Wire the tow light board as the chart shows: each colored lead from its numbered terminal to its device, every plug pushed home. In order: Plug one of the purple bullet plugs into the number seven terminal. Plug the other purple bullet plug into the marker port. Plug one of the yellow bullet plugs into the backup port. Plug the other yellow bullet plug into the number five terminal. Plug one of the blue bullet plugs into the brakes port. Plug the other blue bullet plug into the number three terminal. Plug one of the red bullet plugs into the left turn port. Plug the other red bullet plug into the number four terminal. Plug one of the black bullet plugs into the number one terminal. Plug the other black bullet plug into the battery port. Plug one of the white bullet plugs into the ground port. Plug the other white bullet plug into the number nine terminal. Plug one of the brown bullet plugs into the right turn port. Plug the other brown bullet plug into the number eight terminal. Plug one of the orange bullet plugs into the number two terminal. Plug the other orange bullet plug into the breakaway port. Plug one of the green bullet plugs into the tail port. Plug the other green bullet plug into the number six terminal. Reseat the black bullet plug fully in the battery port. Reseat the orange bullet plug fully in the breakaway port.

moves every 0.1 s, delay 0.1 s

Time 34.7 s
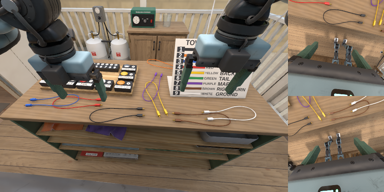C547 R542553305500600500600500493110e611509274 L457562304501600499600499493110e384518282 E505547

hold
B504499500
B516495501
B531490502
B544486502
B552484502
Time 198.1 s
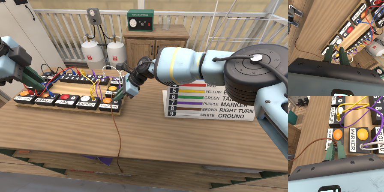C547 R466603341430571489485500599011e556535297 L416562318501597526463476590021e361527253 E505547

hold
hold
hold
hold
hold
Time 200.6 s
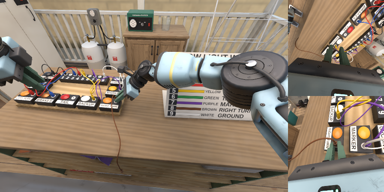C547 R466605341429570489485500599011e556538298 L416562318501597526463476590021e361527253 E505547

R500501501
R500500500
R500499500
hold
hold
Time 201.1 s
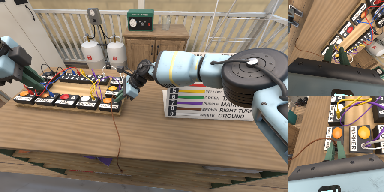C547 R466605340430571489485500599011e556537297 L416562318501597526463476590021e361527253 E505547

R500499501500500500510
hold
hold
R500501499
R501498500
R507486501
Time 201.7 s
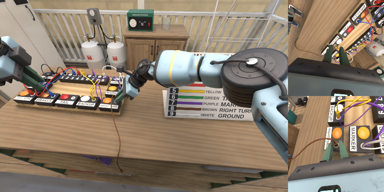C547 R466605341431571489485500599021e556537297 L416562318501597526463476590021e361527253 E505547

R513470502
R514453501
R510441501
R506435500
R504435499
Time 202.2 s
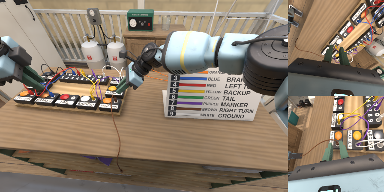C547 R471586342430571489485500599021e562524296 L416562318501597526463476590021e361527253 E505547

R505435498501499500500e501463488
R510437497503497500500
R523442493507494500500
R537449488511491500500
R548460485515489499500
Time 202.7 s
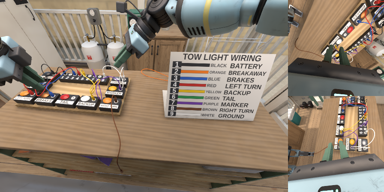C547 R478552340431572490481495598021e567505289 L416562318501597526463476590021e361527253 E505547

R554470482517487499500
R559479481518485499500
R561485481518484498500
R562490481518484497500
R563494480518483497500
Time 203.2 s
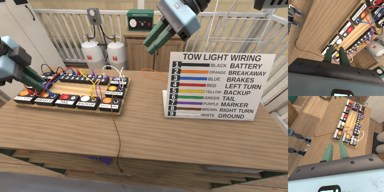C547 R506536331434575497458466584021e594496276 L416562318501597526463476590021e361527253 E505547

R563497479518483497500e553516470
R563499480519483497500e550521469
R564502481518483496500e547528469
R564503480518483496500
R564505480518483496500
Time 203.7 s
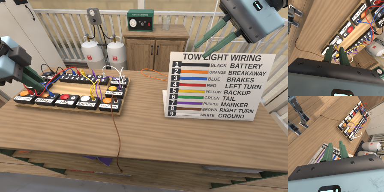C547 R540535320438578504434445552021e622504259 L416562318501597526463476590021e361527253 E505547

R563506480517482495500e533533467
R563510481517482494500e528532467
R562514482517483495500
R559521482515484495500
R554528484514485495500
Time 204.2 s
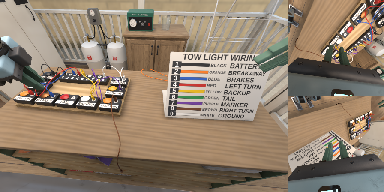C547 R574539310442581511420441509021e639521240 L416562318501597526463476590021e361527253 E505547

R537530489510489496500
R520528494505494497500
R507517498
R501507500
hold
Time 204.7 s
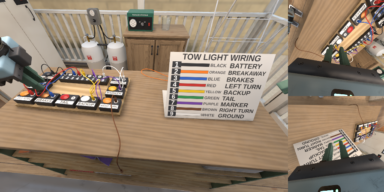C547 R591552305445582514417446487021e645532228 L416562318501597526463476590021e361527253 E505547

R500500500
hold
B500502499
B500506499
B499510498
B499514496
